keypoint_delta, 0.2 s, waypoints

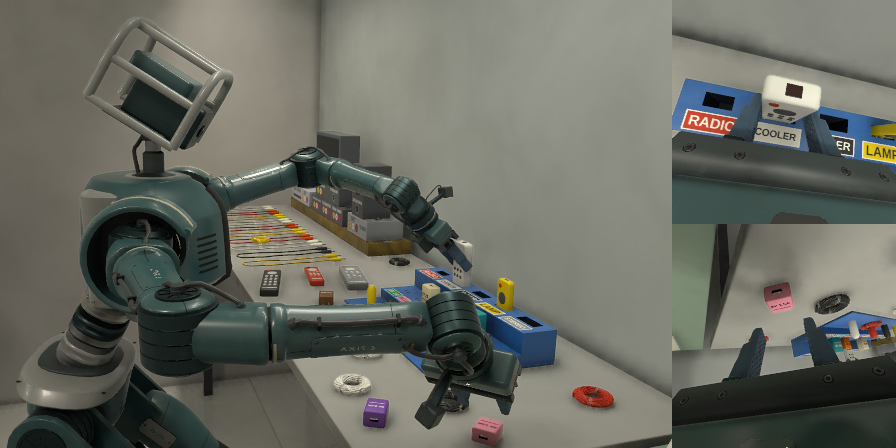R 209 400 833, 36 71 60, -86 0 51, 46. L 276 353 1402, 65 73 21, 31 0 -95, 48. Base. Camera 463, 0 19 98, 100 -2 0

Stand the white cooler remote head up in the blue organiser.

R500500500 L500519500497500509503500491
